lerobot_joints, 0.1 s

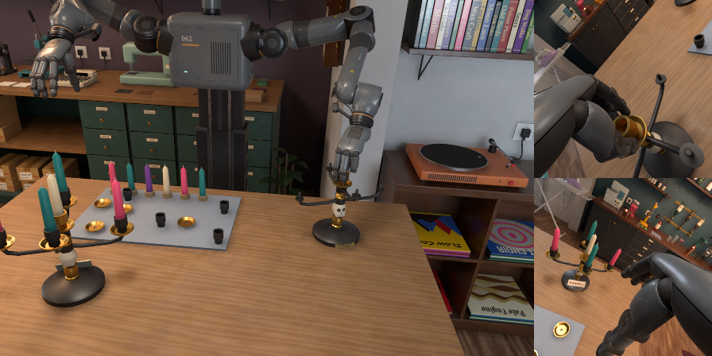R joints 49 118 -46 139 73 -41 66, 521 -300 1254, 15 13 -98, 99 -8 14, 96, tips 17 -13 122, 29 106 123, 6 107 125, -18 107 121. L joints 4 108 -28 110 109 -26 -12, 503 465 1061, 0 0 -100, -94 34 0, 34, tips 17 -21 124, 26 -71 125, 6 -72 124, -13 -40 67. Torso joints 795. Camera 1568 350 1557, -89 -8 -44, -11 99 3
{"right_j1.pos": 48.9, "right_j2.pos": 118.2, "right_j3.pos": -46.4, "right_j4.pos": 138.9, "right_j5.pos": 73.3, "right_j6.pos": -41.4, "right_j7.pos": 65.9, "right_grip.pos": 100, "right_thumb_x.pos": 16.9, "right_thumb_y.pos": -12.7, "right_thumb_z.pos": 121.9, "right_index_x.pos": 29.1, "right_index_y.pos": 106.0, "right_index_z.pos": 123.5, "right_middle_x.pos": 5.6, "right_middle_y.pos": 107.0, "right_middle_z.pos": 124.6, "right_ring_x.pos": -18.0, "right_ring_y.pos": 106.8, "right_ring_z.pos": 121.1, "left_j1.pos": 4.4, "left_j2.pos": 107.7, "left_j3.pos": -27.9, "left_j4.pos": 110.0, "left_j5.pos": 108.9, "left_j6.pos": -26.2, "left_j7.pos": -12.3, "left_grip.pos": 35, "left_thumb_x.pos": 16.7, "left_thumb_y.pos": -21.5, "left_thumb_z.pos": 123.7, "left_index_x.pos": 25.7, "left_index_y.pos": -71.3, "left_index_z.pos": 125.0, "left_middle_x.pos": 5.6, "left_middle_y.pos": -71.8, "left_middle_z.pos": 124.5, "left_ring_x.pos": -13.1, "left_ring_y.pos": -40.4, "left_ring_z.pos": 66.7, "t1.pos": 795.2}

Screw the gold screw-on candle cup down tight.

{"right_j1.pos": 48.9, "right_j2.pos": 118.2, "right_j3.pos": -46.4, "right_j4.pos": 139.0, "right_j5.pos": 73.3, "right_j6.pos": -41.4, "right_j7.pos": 65.9, "right_grip.pos": 100, "right_thumb_x.pos": 16.8, "right_thumb_y.pos": -12.7, "right_thumb_z.pos": 121.9, "right_index_x.pos": 29.1, "right_index_y.pos": 105.9, "right_index_z.pos": 123.5, "right_middle_x.pos": 5.6, "right_middle_y.pos": 107.0, "right_middle_z.pos": 124.6, "right_ring_x.pos": -18.0, "right_ring_y.pos": 106.8, "right_ring_z.pos": 121.1, "left_j1.pos": 2.0, "left_j2.pos": 110.7, "left_j3.pos": -30.6, "left_j4.pos": 115.1, "left_j5.pos": 84.1, "left_j6.pos": -20.4, "left_j7.pos": 21.6, "left_grip.pos": 35, "left_thumb_x.pos": 16.8, "left_thumb_y.pos": -21.3, "left_thumb_z.pos": 123.6, "left_index_x.pos": 25.8, "left_index_y.pos": -71.3, "left_index_z.pos": 125.1, "left_middle_x.pos": 5.6, "left_middle_y.pos": -72.2, "left_middle_z.pos": 124.5, "left_ring_x.pos": -13.1, "left_ring_y.pos": -40.4, "left_ring_z.pos": 66.8, "t1.pos": 795.2}
